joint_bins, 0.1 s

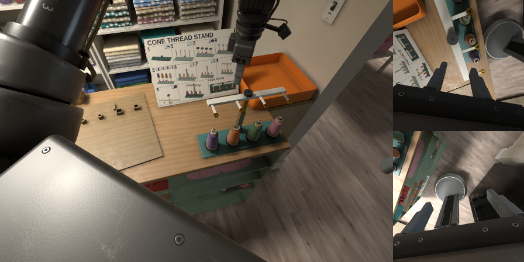R joints 142 36 -106 134 -71 41 -171, 362 -222 1269, 0 0 -100, 0 -100 0, 110. L joints 123 11 -126 86 -64 34 -97, 581 149 1173, 0 0 -100, -98 -19 -1, 46. Torso joints 837. Base. Head 29 54. Camera 114 36 1523, 51 29 -81, 49 -87 0

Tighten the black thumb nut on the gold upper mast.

done
